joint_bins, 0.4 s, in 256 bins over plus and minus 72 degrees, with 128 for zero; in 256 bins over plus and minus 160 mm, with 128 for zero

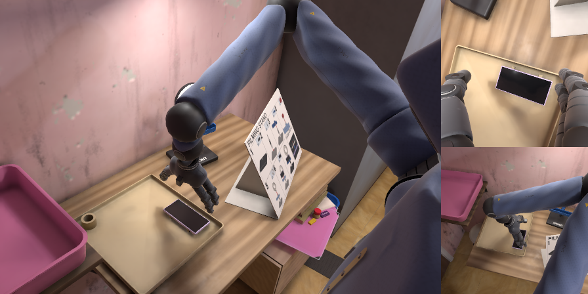R joints 115 20 -117 124 -82 -2 -1, 656 -125 111, 25 -29 -92, -96 -21 -19, 152, tips 0 -90 176, 15 89 178, -15 89 179. Torso joints 618. Base. Camera 120 462 851, 48 -66 -58, -77 -63 8

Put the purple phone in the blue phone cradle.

129 116 122 122 129 139 140 255 128 128 128 128 128 128 128 128 128 128 128 128 128
